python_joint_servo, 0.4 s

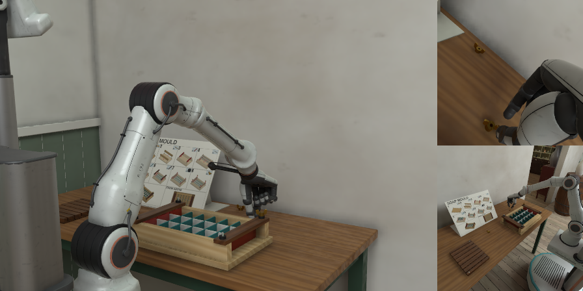R joints 3 23 98 15 21 -32, 759 4 49, 9 1 -100, 99 10 9, 4, tips 22 48 177, 22 85 178, 8 61 105, -14 57 94, -30 55 84. Torso joints 400. Base. Camera -652 -774 558, 83 54 -16, 54 -84 -2
arm.servo_j([0.061, 0.408, 1.715, 0.266, 0.360, -0.553])
arm.gripper.move(0.004)
arm.move_thumb(0.022, 0.048, 0.177)
arm.move_index(0.022, 0.085, 0.178)
arm.move_middle(0.008, 0.061, 0.105)
arm.move_ring(-0.014, 0.057, 0.094)
arm.move_little(-0.030, 0.055, 0.084)
torso.move(0.400)
base.move(0.000, 0.000, 0.000)

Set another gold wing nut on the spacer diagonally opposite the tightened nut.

arm.servo_j([0.060, 0.417, 1.724, 0.292, 0.338, -0.568])
arm.move_index(0.022, 0.084, 0.178)
